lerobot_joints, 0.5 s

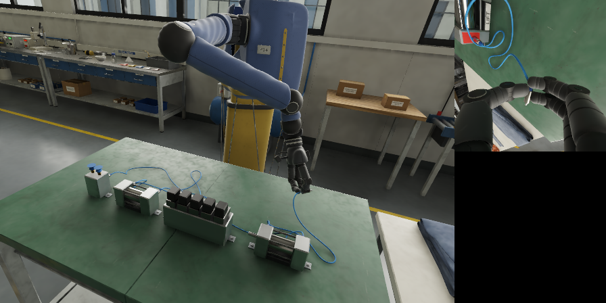R joints 87 28 -113 113 -52 -39 -11, 754 -13 935, 49 15 -86, -87 10 -48, 0, tips 0 -14 159, 15 4 160, -15 10 161. Torso joints 852. Base. Camera 1444 -451 1473, -87 17 -46, 15 99 8
{"j1.pos": 87.1, "j2.pos": 28.1, "j3.pos": -113.3, "j4.pos": 112.7, "j5.pos": -52.0, "j6.pos": -39.3, "j7.pos": -11.2, "grip.pos": 0, "thumb_x.pos": 0.0, "thumb_y.pos": -13.6, "thumb_z.pos": 158.8, "index_x.pos": 15.2, "index_y.pos": 4.4, "index_z.pos": 159.7, "middle_x.pos": -15.2, "middle_y.pos": 10.5, "middle_z.pos": 160.9, "t1.pos": 852.4, "forward.pos": 0.0, "left.pos": 0.0, "turn_left.pos": 0.0}

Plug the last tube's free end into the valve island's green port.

{"j1.pos": 83.7, "j2.pos": 37.1, "j3.pos": -108.1, "j4.pos": 115.5, "j5.pos": -59.1, "j6.pos": -38.9, "j7.pos": 33.0, "grip.pos": 0, "thumb_x.pos": 0.0, "thumb_y.pos": 9.6, "thumb_z.pos": 142.2, "index_x.pos": 15.2, "index_y.pos": -11.9, "index_z.pos": 148.1, "middle_x.pos": -15.2, "middle_y.pos": -13.1, "middle_z.pos": 146.9, "t1.pos": 853.1, "forward.pos": 0.1, "left.pos": -0.1, "turn_left.pos": 0.0}
